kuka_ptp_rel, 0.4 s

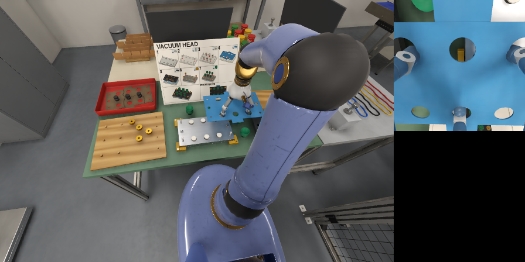R joints 26 10 13 113 -4 57 -69, 438 -98 115, 1 -2 -100, 53 85 -1, 96, tips 0 -56 148, 52 32 147, -44 26 147. Torso joints 445. Base. Head -9 57. Camera 9 141 635, 53 -8 -84, -15 -99 0

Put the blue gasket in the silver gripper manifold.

PTP_REL {A1 -8.58, A2 -6.80, A3 5.96, A4 9.28, A5 1.54, A6 -2.43, A7 12.53}
GRIP(81.8)
